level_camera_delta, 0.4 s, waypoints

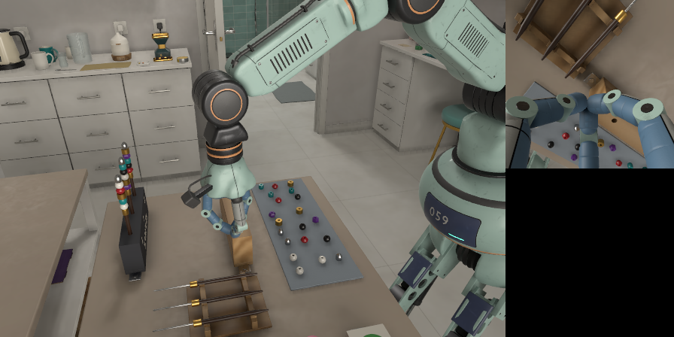R -50 441 577, 3 100 1, -40 1 92, 0, tips 0 -11 142, 6 2 141, -6 2 141. Base. Camera 562, -1 48 88, 100 3 0

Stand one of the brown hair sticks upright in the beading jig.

R468544476499522503522t500492504i510508506m490508506 B500500500
